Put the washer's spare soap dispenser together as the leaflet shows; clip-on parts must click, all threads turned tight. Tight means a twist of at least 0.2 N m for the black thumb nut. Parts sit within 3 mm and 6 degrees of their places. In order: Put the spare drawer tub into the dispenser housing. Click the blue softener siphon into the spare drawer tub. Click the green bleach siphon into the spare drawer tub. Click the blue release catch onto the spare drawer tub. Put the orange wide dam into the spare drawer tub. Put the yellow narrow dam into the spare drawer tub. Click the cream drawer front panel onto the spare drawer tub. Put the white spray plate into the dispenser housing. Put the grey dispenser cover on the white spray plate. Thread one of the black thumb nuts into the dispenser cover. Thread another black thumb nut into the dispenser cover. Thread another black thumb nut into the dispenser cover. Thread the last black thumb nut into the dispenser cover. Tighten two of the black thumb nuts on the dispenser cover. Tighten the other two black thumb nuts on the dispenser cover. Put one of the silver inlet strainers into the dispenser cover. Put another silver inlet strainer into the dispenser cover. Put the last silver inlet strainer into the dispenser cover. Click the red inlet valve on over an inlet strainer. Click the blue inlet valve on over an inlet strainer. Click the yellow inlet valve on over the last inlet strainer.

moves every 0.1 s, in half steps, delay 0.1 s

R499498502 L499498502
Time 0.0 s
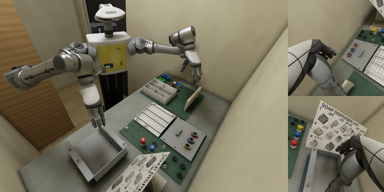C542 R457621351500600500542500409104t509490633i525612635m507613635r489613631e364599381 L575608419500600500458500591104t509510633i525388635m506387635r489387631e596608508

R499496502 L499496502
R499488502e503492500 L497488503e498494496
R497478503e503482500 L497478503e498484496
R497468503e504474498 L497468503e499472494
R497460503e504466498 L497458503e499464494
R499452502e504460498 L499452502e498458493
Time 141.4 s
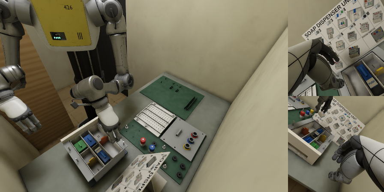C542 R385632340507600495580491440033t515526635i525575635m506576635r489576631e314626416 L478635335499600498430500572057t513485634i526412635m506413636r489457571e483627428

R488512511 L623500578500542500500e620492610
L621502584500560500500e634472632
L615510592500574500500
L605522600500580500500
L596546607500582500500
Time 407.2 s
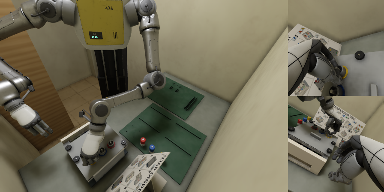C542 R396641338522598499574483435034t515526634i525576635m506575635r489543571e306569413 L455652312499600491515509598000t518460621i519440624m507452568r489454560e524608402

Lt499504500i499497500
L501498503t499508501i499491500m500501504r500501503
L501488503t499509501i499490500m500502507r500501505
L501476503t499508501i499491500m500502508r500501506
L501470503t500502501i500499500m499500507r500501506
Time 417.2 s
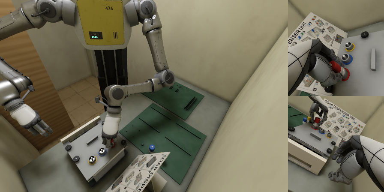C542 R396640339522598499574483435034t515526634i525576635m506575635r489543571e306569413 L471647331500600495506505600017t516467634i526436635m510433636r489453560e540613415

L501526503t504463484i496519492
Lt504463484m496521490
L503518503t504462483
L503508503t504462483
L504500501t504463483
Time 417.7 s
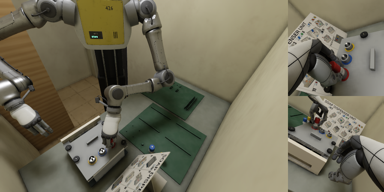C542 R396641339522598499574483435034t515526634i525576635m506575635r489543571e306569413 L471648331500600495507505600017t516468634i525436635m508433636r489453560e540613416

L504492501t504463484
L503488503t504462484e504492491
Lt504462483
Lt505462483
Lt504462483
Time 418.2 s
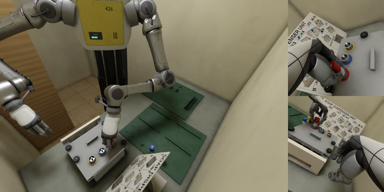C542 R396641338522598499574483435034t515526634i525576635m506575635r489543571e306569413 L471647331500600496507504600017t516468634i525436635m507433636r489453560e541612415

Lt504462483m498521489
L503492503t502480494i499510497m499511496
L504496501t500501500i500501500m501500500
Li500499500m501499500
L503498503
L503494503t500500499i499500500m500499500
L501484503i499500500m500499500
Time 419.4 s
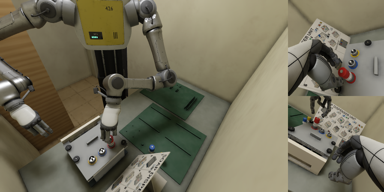C542 R396641338522598499574483435034t515526634i525576635m506575635r489543571e306569413 L473629334500600495505505600044t514480634i525420634m507419635r489456567e543609411

L555452578500486500500t500499500r500500504e537506536
L583500584500482500500m500501500e555520573
L610546571498480499500e572522601
L627580537498480499500e577512610
L633598496500480500500e568498594
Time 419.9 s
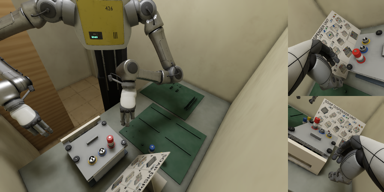C542 R396640339522598499574483435034t515526634i525576635m506575635r489543571e306569413 L496631350500600493489507599043t514479634i525420635m507420635r489456571e558612431

L626604464500484500500e550490565
L614606444498490499500e533488537
L593600444498494499500
L565588459
L537568476
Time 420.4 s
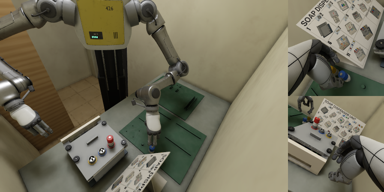C542 R396641338522598499574483435034t515526634i525576635m506575635r489543571e306569413 L523660337501600494481507598043t514479634i525420635m507420635r489456571e566610441

L516540491
L504518500
hold
hold
hold
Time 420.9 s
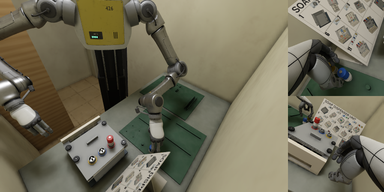C542 R396641338522598499574483435034t515526634i525576635m506575635r489543571e306569413 L524664336501600493481507598043t514479634i525420635m507420635r489456571e565611441

hold
L499510502
L499524504
L500542504
L501552503498500499500e484512502
L501546503
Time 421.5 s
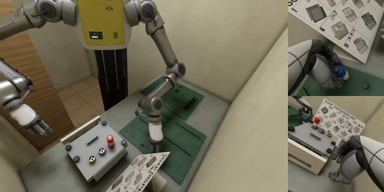C542 R396641338522598499574483435034t515526634i525576635m506575635r489543571e306569413 L524672336502600492481508598043t514479634i525420635m507420635r489456571e562614442

L501530503
L501514503
L501504503
hold
hold
Lt500499500i500501500m500502500
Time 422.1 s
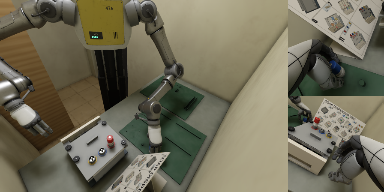C542 R396641338522598499574483435034t515526634i525576635m506575635r489543571e306569413 L524676336502600492481508598043t514479634i525420635m507420635r489456571e560615443

Lt501496500i500505500m500505500
Lm500505500
Lt501496500i500505500m500505500
Lt501497500i500505500m500505500
Lt500497500i500505500m500505500
Lt500497500i500505500m500505500
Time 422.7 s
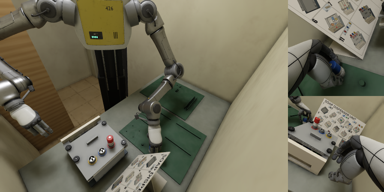C542 R396641338522598499574483435034t515526634i525576635m506575635r489543571e306569413 L524676336502600492481508598028t515473634i525429635m507429635r489456571e560615443

Lt501497500i500505500m500505500
Lt501496500i500505500m500505500
Li500505500m500505500
Lt500499500i500501500m500501499
L501498503t500492498i500503498m500504497r500500499
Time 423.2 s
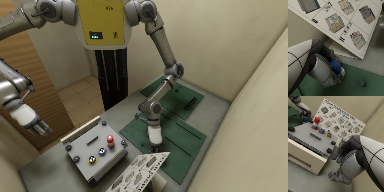C542 R396641338522598499574483435034t515526634i525576635m506575635r489543571e306569413 L524676336502600492481508598021t515471634i526434636m507433636r489456571e560615443

L501490503t501485496i499507497m500508496r500500497
L501474503t502481494i498509497m500510496r500500497
L497442501t501482495r500500497
L487410499t501485496i499508498r500500497
L460390493t501483495i499509497m499511495r500500497e510478459
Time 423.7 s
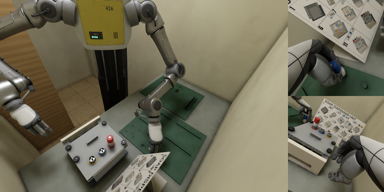C542 R396641338522598499574483435034t515526634i525576635m506575635r489543571e306569413 L523665336501600492481509598019t515469634i525434635m507433636r489456567e563613442

L430384486t501482495r500499497e491482436
L397382477502506501500t501482495r500499497
L374382470502512501500t501482495m499511495r500499497
L362388469503518499500t501482494r500499497
L359402470502520501500t501482494e427474390
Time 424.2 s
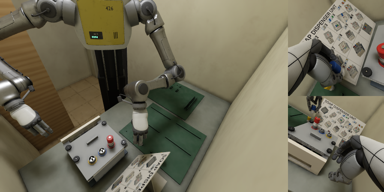C542 R396641338522598499574483435034t515526634i525576635m506575635r489543571e306569413 L495635330501600492488508599018t515468634i526435635m506433635r489455562e553609420

L363434472502522501500t501482495r500499498
L373466474500522500500t501483495r500499499
L397502479499518502500t501483495
L424530485499514502500t501482495
L458554492t501482495e473508498
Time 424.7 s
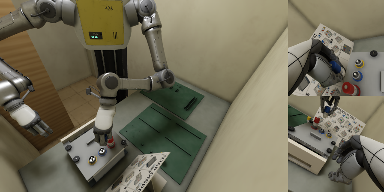C542 R396641338522598499574483435034t515526634i525576635m506575635r489543571e306569413 L465630323500600493505507600018t516468634i526435635m506433635r489454560e535606404

L486564499t501482495
L499552502t501482494
L503532503t501482494
L503514503t501482495
L503504503499502502500t501483495
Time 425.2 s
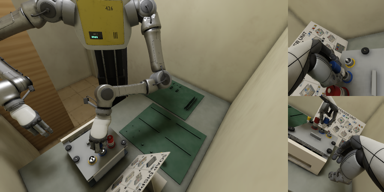C542 R396641338522598499574483435034t515526634i525576635m506575635r489543571e306569413 L462641322499600493506507600018t516468634i526435635m506433636r489454560e533609406

Lt501483495
Lt501482495
Lt500482495
L501500503t500482495
L501504503t500482494
L501508503t500482494
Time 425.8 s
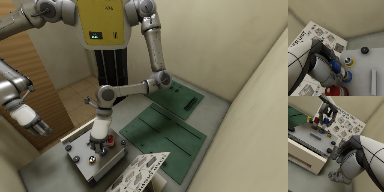C542 R396641338522598499574483435034t515526634i525576635m506575635r489543571e306569413 L462642322499600493507507599018t515468634i526435635m506433635r489454560e533609407

L501510503t500482494
L503508503t500483495
L504506501t500483495
L502506501t500483495
L501504503t500483495
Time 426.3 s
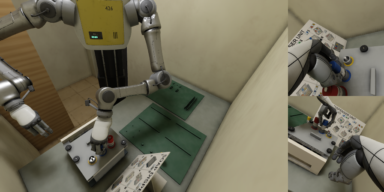C542 R396641338522598499574483435034t515526634i525576635m506575635r489543571e306569413 L463644322499600493507507599018t516468634i526435635m506433635r489454560e533610407

L501504503502500501500t500482495
L502504501t500482495
Lt500482495
Lt500482494
Lt500482494
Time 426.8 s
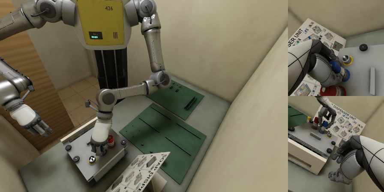C542 R396641338522598499574483435034t515526634i525576635m506575635r489543571e306569413 L462646322498600494507506600018t515468634i526435635m506433636r489454560e533610407

Lt500482494
Lt500478493i498511496m500514494
L501504503502500501500t502467487i497517494m500519491r500500501
L501512503t502465485i497518493m499520490
L501516503502500501500t503464485i496519493m499522489
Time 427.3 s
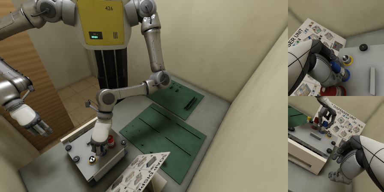C542 R396641338522598499574483435034t515526634i525576635m506575635r489543571e306569413 L463647322498600495507506600017t516468633i526435635m507433636r489454561e532610408

L501516503t503464485
L501520503t503464485r500500499
L502524505t503463484i497517493
L502524505t504462483i497518492m493520490
Lt504463483
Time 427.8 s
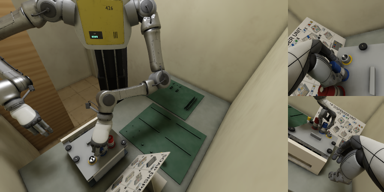C542 R396640339522598499574483435034t515526634i525576635m506575635r489543571e306569413 L463648322498600494507506600017t516468634i526436635m512433636r489454560e532610408

L503514503t504463484i496517493m495521490
L503504503t504464484
L503494503t504464484
L503488503t504464484
L503488503t504464484i497519492
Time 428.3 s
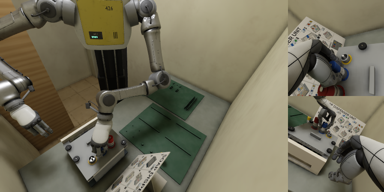C542 R396641338522598499574483435034t515526634i525576635m506575635r489543571e306569413 L462648322498600495507505600017t516467633i525436635m506433636r489454560e532610408

Lt504464484
Lt504464484
Lt504464484m499521489
L501490503t503472490i496514495m499516492
L501492503t501490498i499505499m500506498e502492490
L501496503t500500499i501500500m501499500
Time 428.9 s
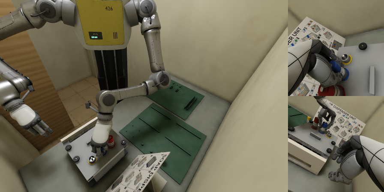C542 R396641338522598499574483435034t515526634i525576635m506575635r489543571e306569413 L462647322498600495507505600017t516468634i526436635m506434636r489454560e532610408

Lt500500499i500499499
Lt500500499m500498500
L501488503i500499500
L503472503t500502500i500498500m500497500
L503444503t499505500i500492500m500493499r500501503
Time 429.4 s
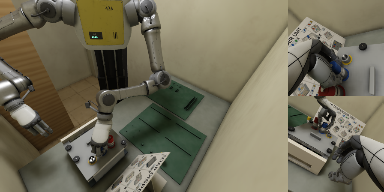C542 R396641338522598499574483435034t515526634i525576635m506575635r489543571e306569413 L462646322498600495507505600024t515471633i527432636m507430637r489454560e533609407

L503424503t499508500i499488499m500490498r500501506
L505432504t499509501i498488500m500491499r500501506
L515452506500498500500t499504501i499494501m500495500r500501506
L541476512500494500500t500500501i499499500m500499500r500501505e529492503
L570492519500490500500t500498500i500501500r500501504
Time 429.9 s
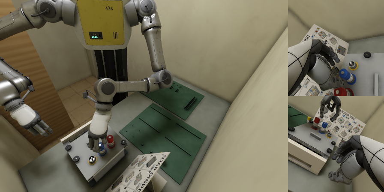C542 R396641338522598499574483435034t515526634i525576635m506575635r489543571e306569413 L465631322498600495506506600045t513480634i526419636m507419635r489455568e536606404

L606500527499486497500r500501502
L628500529499484497500
L638500531498482499500e585496562
L641500530498482499500e585490563
L642506526499482497500e579488566
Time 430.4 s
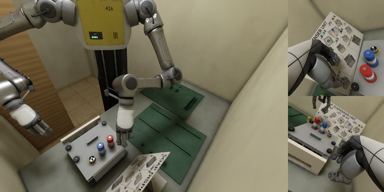C542 R396640339522598499574483435034t515526634i525576635m506575635r489543571e306569413 L495631329499600493492507599043t514479634i526420635m507419635r489457571e557606420

L641518519501484498500e572486567
L640542510501488498500e564486568
L633570501501492498500e548490564
L602590482498496499500e519500540
L564600467e491512512
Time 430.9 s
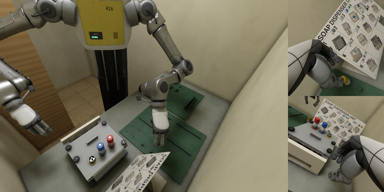C542 R396640339522598499574483435034t515526634i525576635m506575635r489543571e306568413 L531642331501600493481507598043t514479634i526420635m507419635r489457571e571604436

L530598473e475522499
L507586488e470526499
L496556499
L497528503
L497510503
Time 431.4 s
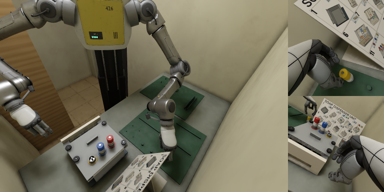C542 R396641338522598499574483435034t515526634i525576635m506575635r489543571e306569413 L537663326501600493481507598043t514479634i526420635m507419635r489457571e566608436

hold
hold
hold
hold
L499510502
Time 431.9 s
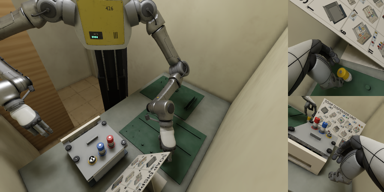C542 R396641338522598499574483435034t515526634i525576635m506575635r489543571e306569413 L536664326501600492481508598043t514479634i526420635m507419635r489457571e566609437

L499524502501498498500
L499540502
L499552502500500500500
L501546503
L501532503
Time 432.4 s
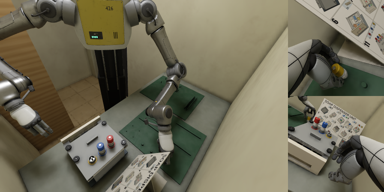C542 R396641338522598499574483435034t515526634i525576635m506575635r489543571e306569413 L536674326502600493480507598043t514479634i526420635m507419635r489457571e561612437

L501514503
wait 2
Lt500498500i500502500m500502500
L502498501t501495500i500505500m500505500
Li500505500m500505500
Lt501495500i500505500m500505500
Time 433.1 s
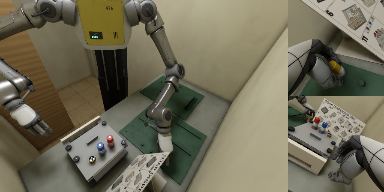C542 R396641338522598499574483435034t515526634i525576635m506575635r489543571e306569413 L536676326502600493480507598036t514475634i526423635m507423635r489457571e560613437

Lt501496500i500505500m500505500
Lt501496500i500505500m500505500
Lt501496500i500505500m500505500
Lt501496500i500505500m500505500
Lt501496500i500505500m500505500
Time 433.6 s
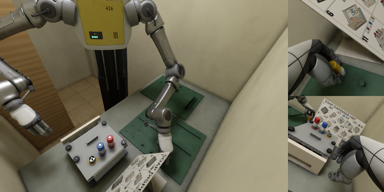C542 R396641338522598499574483435034t515526634i525576635m506575635r489543571e306569413 L536676326502600493480508598022t515469634i526431636m507431635r489457571e560613437

Lt500499500i500501500m500501500
Lt501492498i499503499m500503498r500500499
L501498503t501484495i499507497m500507496r500500497
L501490503t502479493i498510497m500510496r500500497
L501474503t502481494r500500497
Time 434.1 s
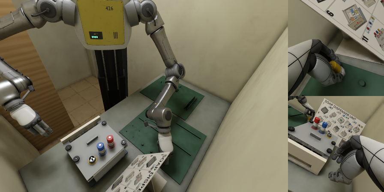C542 R396641338522598499574483435034t515526634i525576635m506575635r489543571e306569413 L536676326502600493480507598019t516467634i526433635m507432635r489457569e561613437

L498440506t502481494m499511496r500500497e525480497
L492410514t501484495i499508497m499510496r500500497e536472497
L475392535t501482495i499509497m499510496r500499497e536476508
L450384556t501481494i499510497m500511496r500499497e525484512
L414380561502502501500t501481494i498509497r500499497e504494495
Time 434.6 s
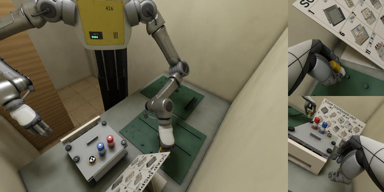C542 R396641338522598499574483435034t515526634i525576635m506575635r489543571e306568413 L533656331502600492480508598018t516467634i526434635m506432635r489456564e568608439

L385382552502504501500t501481494r500499497e480502464
L366392525502508501500t501481494r500499498e455506429
L360406496502512501500t501481494r500499499e434502401
L358436472503514499500t501481494r500499499e420498393
L362466458503516499500t501481494m499511495e411494398
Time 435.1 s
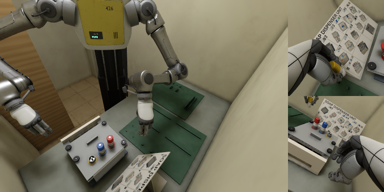C542 R396641338522598499574483435034t515526634i525576635m506575635r489543571e306569413 L501629337501600492487508599018t516467634i526434635m507432636r489454561e556609422

L368486448502516501500t501481494e409490408
L373492441501516503500t501481494e408484417
L377496435501516503500t501481494e408478423
L386498434499516502500t501481494e411474431
L408514444499512502500t501481494e427478452
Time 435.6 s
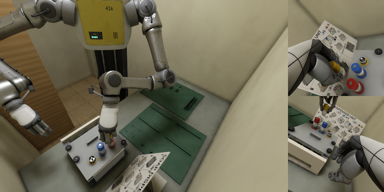C542 R396641338522598499574483435034t515526634i525576635m506575635r489543571e306569413 L467626321500600494501506600018t516467634i525434635m506432636r489454560e531604400

L433532458497508501500t501481494
L464552477497506503500t501481494
L488564493t501481494
L502554501t501481494
L504532501t501481494
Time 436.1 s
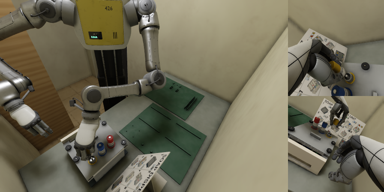C542 R396641338522598499574483435034t515526634i525576635m506575635r489543571e306569413 L454638313500600494507506600018t516467634i525434635m506432636r489454560e523605399

L503514503t500481494
Lt500481494
L501498503t500481494
Lt500481494
Lt500481494
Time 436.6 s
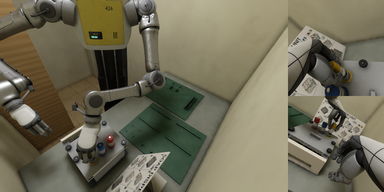C542 R396641338522598499574483435034t515526634i525576635m506575635r489543571e306569413 L454641313499600493507507600018t516467634i525434635m506432636r489454560e523606399

L504500501t500481494
L504504500t500481494
L504508501t500481494
L501508503t500481494
L501508503t500481494
L501506503t500481494
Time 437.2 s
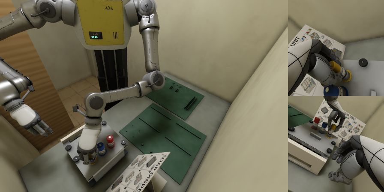C542 R396641338522598499574483435034t515526634i525576635m506575635r489543571e306569413 L454644312499600493507507600018t516467634i525434635m506432636r489454560e522606400

L501506503t500481494
L501504503499500497500t499481494
L501504503t499481494
L499502504500500496500t499481494
L500502504t499481494
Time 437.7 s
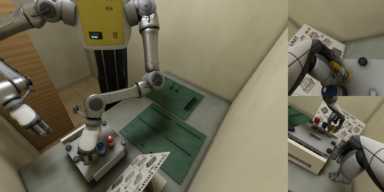C542 R396641338522598499574483435034t515526634i525576635m506575635r489543571e306569413 L454645312501600493507507600018t516467634i525434635m506432636r489454560e521606400

Lt499481494
Lt499481494
Lt499481494
L501498503t500477492i499510497m500513494
L499504502t502466485i498516494m500519490r500500501
L499510502499500497500t502464484i497517494m499520490e496496494
L501516503t502463483i496518493m498521489
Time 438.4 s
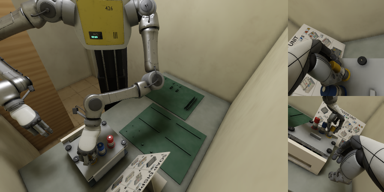C542 R396641338522598499574483435034t515526634i525576635m506575635r489543571e306569413 L454647312502600493507507600017t516466634i527435635m508432636r489454560e521606400

L501516503t502464484
L503520503t502463483r500500499
L504524501t502464484
L504524501t504463483i497519492m501520491
Lt504463483
